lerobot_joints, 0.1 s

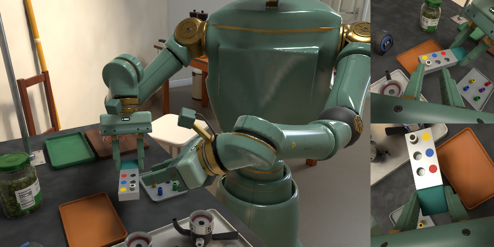R joints 50 35 -23 113 100 -133 -122, 549 -236 119, 32 18 -93, 49 -87 0, 40. L joints 72 -7 -36 53 104 -85 146, 619 -138 160, -3 -87 -49, -100 3 1, 26. Torso joints 221. Camera 1059 94 473, -86 -33 -39, -35 94 0
{"right_j1.pos": 50.1, "right_j2.pos": 35.2, "right_j3.pos": -22.9, "right_j4.pos": 113.1, "right_j5.pos": 99.9, "right_j6.pos": -132.8, "right_j7.pos": -121.9, "right_grip.pos": 36, "left_j1.pos": 72.4, "left_j2.pos": -6.6, "left_j3.pos": -35.7, "left_j4.pos": 52.7, "left_j5.pos": 104.3, "left_j6.pos": -85.4, "left_j7.pos": 145.8, "left_grip.pos": 24, "t1.pos": 220.8}

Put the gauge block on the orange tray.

{"right_j1.pos": 47.6, "right_j2.pos": 33.9, "right_j3.pos": -16.9, "right_j4.pos": 108.9, "right_j5.pos": 97.0, "right_j6.pos": -131.4, "right_j7.pos": -131.5, "right_grip.pos": 27, "left_j1.pos": 72.0, "left_j2.pos": -1.2, "left_j3.pos": -34.7, "left_j4.pos": 59.3, "left_j5.pos": 108.5, "left_j6.pos": -90.3, "left_j7.pos": 150.4, "left_grip.pos": 24, "t1.pos": 220.7}
